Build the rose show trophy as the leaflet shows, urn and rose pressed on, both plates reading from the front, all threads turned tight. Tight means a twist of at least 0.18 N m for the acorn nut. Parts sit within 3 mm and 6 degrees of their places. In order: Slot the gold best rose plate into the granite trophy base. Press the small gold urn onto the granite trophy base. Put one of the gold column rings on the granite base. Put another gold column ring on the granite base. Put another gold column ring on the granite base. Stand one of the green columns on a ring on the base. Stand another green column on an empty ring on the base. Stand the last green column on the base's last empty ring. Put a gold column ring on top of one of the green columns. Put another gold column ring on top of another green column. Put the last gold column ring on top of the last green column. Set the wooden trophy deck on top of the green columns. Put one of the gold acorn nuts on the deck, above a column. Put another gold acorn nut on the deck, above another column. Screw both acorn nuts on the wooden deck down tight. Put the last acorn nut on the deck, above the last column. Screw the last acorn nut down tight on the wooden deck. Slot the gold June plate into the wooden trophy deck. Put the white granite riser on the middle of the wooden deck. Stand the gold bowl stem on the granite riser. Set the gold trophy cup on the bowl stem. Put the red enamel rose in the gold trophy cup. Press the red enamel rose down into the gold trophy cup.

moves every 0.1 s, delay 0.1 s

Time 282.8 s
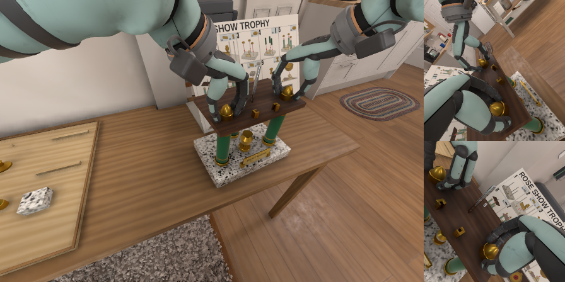C548 R539547324500600500437500578025t509520604i521557605m505558605e609527263 L506547307500600500417500444026t514481605i520442605m504442605e417517276 E500521

Rt503504500i499495500m500496500 L500498499t499495500i500504500m501504500
R499498499500501500500i500496500 L500498499t499495500m501504500
Rt501499500i500496500m500496500 L500498499500501500500t500495500i500504500m500499500
Ri500501500m500496500 Lt500494499i500502500m500503499
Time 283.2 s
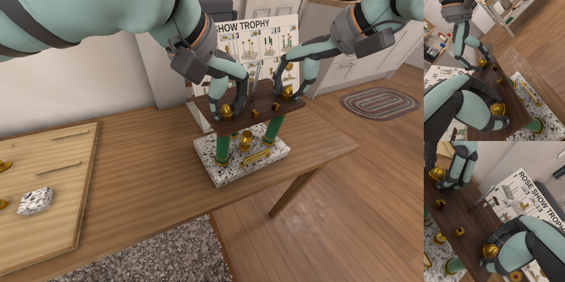C548 R539547324500600500438500578021t512521604i520555605m505555605e609527263 L506547307500600500417500444021t513478605i520445605m505444605e417517276 E500521

R499499498500501500500t501501500i499500500m501500500 Lt502481494i499507498m499509497
Rt502515497i499494498m500496498 L499499499500501500500t502476490i498510496m499512495
R500498499500503500500t503525492i498488496m500490495 L499499499500504500500t502477491
R500498499500507500500 L500498499500508500500t502475490i498511496m500512495
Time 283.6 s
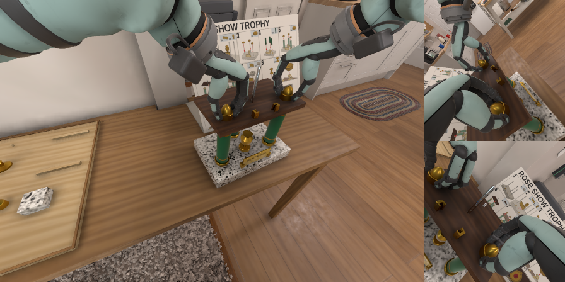C548 R539547324500600500439500579019t513522604i520553605m505554605e609527263 L506547307500600500416499446017t513476604i520446605m505446605e417517276 E500521

R499498499500517500500i499489496m499489495 L500498499500519500500t502472488i498513495m500513494
R499498499500526500500 L500498500500530500500
R500498499500527500500i499490497 L500498500500531500500t502470486i498514495m500514494
R500498500500525500500t506525491i498490497m500486494 L500498499500529499500t499470486
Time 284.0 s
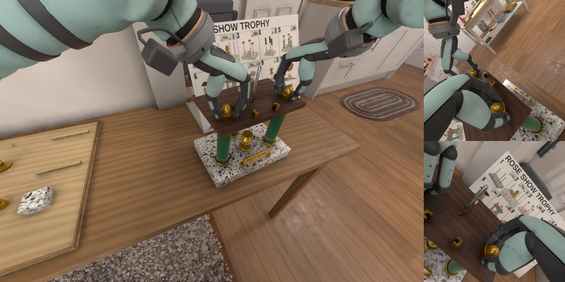C548 R539547324500600499464501593017t510524604i520551604m505555605e608524263 L506547308499600500403499476015t517475604i520447604m504447604e418522278 E500521

R500498500500524500500t508528489i497489496m500484493 L500498499500528499500t497471486
R500498499501524500500t509530486i497487495m499483492 L500498499500527500500t496471486
R500498499501522499500t511530486 L500498499500525500500
R501497499500519499500m499483492 L501498499501522500500t494472487
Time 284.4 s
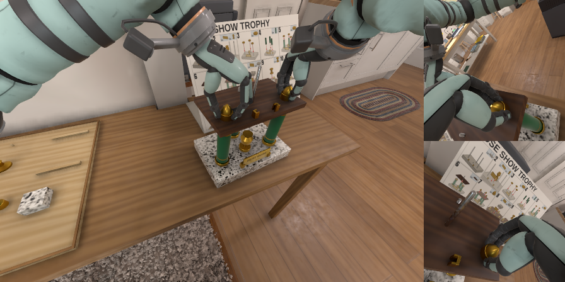C548 R539547324500600500500500600015t506525603i521550604m504554605e604519264 L506547308500600500402500518015t519474604i520446605m505447605e423528282 E500521

R501497500500512500500t513529487 L501498499500514501500
L500498499500505501500
Lt492471486m500512494
R500498499t514530486i495487494
